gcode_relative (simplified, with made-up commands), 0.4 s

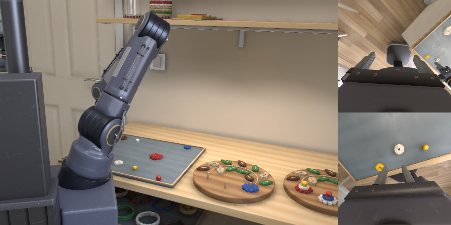R 275 -222 85, -1 0 -100, -77 -64 1, 42. L 431 112 291, 0 0 -100, 0 -100 0, 110. Base. Camera -940 -178 582, 93 -22 -28, -23 -97 2

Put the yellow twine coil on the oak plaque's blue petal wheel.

T1 G91 G1 X28.0 Y45.6 Z-20.8 A-0.1 B-0.4 C4.0 S41.7
T2 G91 G1 X0.1 Y0.5 Z-0.1
